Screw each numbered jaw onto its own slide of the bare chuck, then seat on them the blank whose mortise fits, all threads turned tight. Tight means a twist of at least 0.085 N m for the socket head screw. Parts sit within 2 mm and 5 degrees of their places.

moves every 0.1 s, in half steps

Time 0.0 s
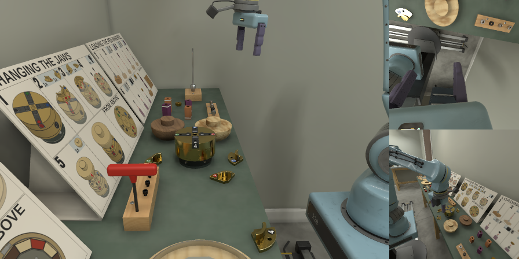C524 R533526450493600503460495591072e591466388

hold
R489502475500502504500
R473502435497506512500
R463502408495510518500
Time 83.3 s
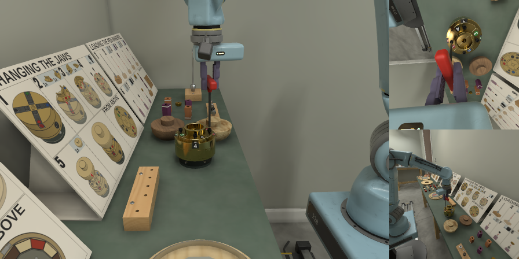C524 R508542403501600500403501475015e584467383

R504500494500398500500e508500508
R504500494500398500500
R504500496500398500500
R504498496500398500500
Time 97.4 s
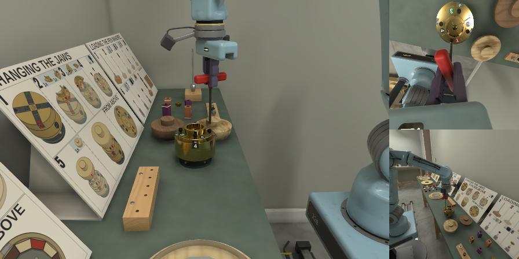C524 R509539405500600500445500584015e585467381

R488492499500402500500
R488492499500400500500
R486494497500398500500
R486494497500398500500
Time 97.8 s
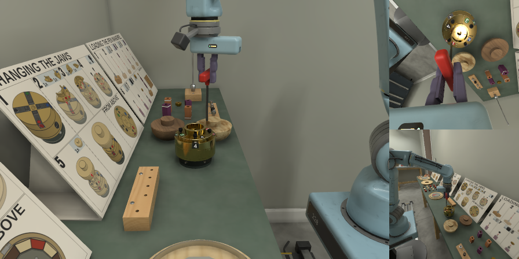C524 R506537405500600500403500524015e583468383

R486496497500400500500
R486496497502400500500
R486496499502398500500
R486498497500396500500
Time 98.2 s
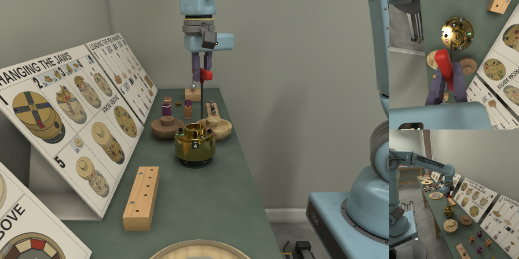C524 R503537404500600500413500451015e581468385

R484498497500394500500
R484500499500394500500
R486500497500396500500e491504520
R486500497500394500500
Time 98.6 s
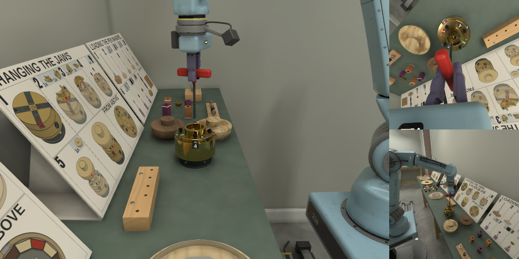C524 R500537404500600500474500403015e579469388

R486502499500394500500
R484504497500396500500
R486504497500396502500
R488504497500396502500
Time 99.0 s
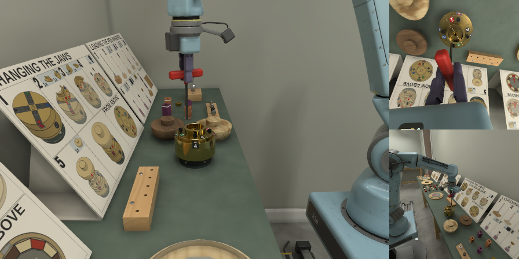C524 R497537403500600500541500409015e576470391

R488508499500394500500
R488510499500392500500
R490512497500394500500e493508526
R494516500500400500500
